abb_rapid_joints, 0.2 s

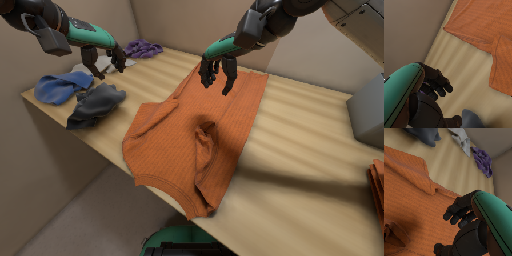R joints 98 45 -59 117 77 -81 18, 517 -66 145, 8 -7 -99, 66 75 0, 40, tips 15 19 125, 21 74 125, 4 75 126, -13 75 122, -27 77 110. L joints 116 69 -79 117 77 -69 4, 569 233 160, 26 26 -93, -76 65 -4, 40, tips 15 -19 124, 21 -74 126, 4 -74 125, -13 -75 122, -28 -77 109. Torso joints 123. Base. Head 0 34. Camera 214 0 346, 62 0 -78, 0 -100 0
T_ROB_R: MoveAbsJ [97.7,45.4,-59.2,116.9,76.8,-81.3,17.6], vmax, fine, tool0;
T_ROB_R: g_MoveTo 40.4;
T_ROB_R: Set_thumb [15.2,19.1,124.7];
T_ROB_R: Set_index [21.0,74.4,125.4];
T_ROB_R: Set_middle [3.9,74.6,125.6];
T_ROB_R: Set_ring [-12.6,75.0,121.6];
T_ROB_R: Set_little [-27.4,77.0,109.5];
T_ROB_L: MoveAbsJ [116.3,69.1,-79.4,117.1,77.0,-68.9,4.1], vmax, fine, tool0;
T_ROB_L: g_MoveTo 40.3;
T_ROB_L: Set_thumb [15.0,-18.9,124.1];
T_ROB_L: Set_index [20.8,-74.1,125.6];
T_ROB_L: Set_middle [4.0,-74.3,124.8];
T_ROB_L: Set_ring [-12.6,-74.9,121.6];
T_ROB_L: Set_little [-27.8,-76.7,109.2];
Set_torso [122.9];
Set_base [0.0,0.0,0.0];
Set_head [0.0,34.5];

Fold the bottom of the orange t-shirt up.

T_ROB_R: MoveAbsJ [97.6,42.6,-59.4,118.8,78.1,-81.4,20.6], vmax, fine, tool0;
T_ROB_R: g_MoveTo 40.5;
T_ROB_R: Set_thumb [15.1,18.7,124.7];
T_ROB_R: Set_index [21.2,75.0,125.4];
T_ROB_R: Set_ring [-12.5,75.3,121.5];
T_ROB_R: Set_little [-27.3,77.2,109.5];
T_ROB_L: MoveAbsJ [116.9,69.6,-81.6,112.2,73.8,-67.6,3.5], vmax, fine, tool0;
T_ROB_L: g_MoveTo 40.1;
T_ROB_L: Set_thumb [15.0,-19.2,123.8];
T_ROB_L: Set_middle [4.1,-74.2,124.8];
T_ROB_L: Set_ring [-12.6,-74.4,121.5];
T_ROB_L: Set_little [-27.7,-76.4,109.0];
Set_torso [123.8];
Set_base [0.0,-0.2,0.0];
